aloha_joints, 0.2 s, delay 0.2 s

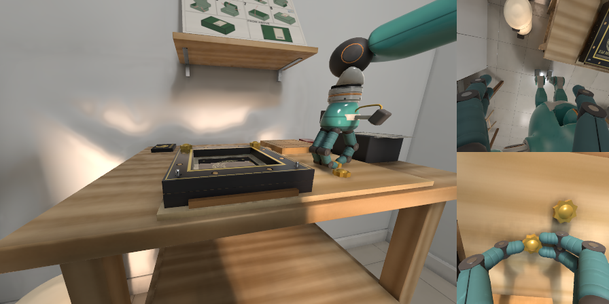R joints 72 108 -52 120 99 -74 -54, 409 -399 808, 0 0 -100, 0 100 0, 20, tips 0 -21 129, 12 17 130, -12 15 130. L joints 149 83 -76 120 -50 104 -15, 359 192 1070, 0 0 -100, 0 -100 0, 126, tips 0 75 145, 12 -74 147, -12 -74 147. Torso joints 352. Base. Camera 178 -35 925, 91 -36 -22, -37 -93 0
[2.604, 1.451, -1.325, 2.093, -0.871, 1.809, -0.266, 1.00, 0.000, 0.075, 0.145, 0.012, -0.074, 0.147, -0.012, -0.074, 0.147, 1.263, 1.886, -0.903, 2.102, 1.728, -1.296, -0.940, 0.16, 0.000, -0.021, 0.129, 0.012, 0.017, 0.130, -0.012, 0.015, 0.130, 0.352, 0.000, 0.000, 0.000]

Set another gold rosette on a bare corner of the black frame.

[2.605, 1.452, -1.325, 2.093, -0.871, 1.809, -0.266, 1.00, 0.000, 0.075, 0.145, 0.012, -0.074, 0.147, -0.012, -0.074, 0.147, 1.316, 1.922, -0.841, 2.090, 1.812, -1.391, -0.973, 0.04, 0.000, -0.016, 0.127, 0.012, 0.012, 0.128, -0.012, 0.011, 0.128, 0.352, 0.000, 0.000, 0.000]
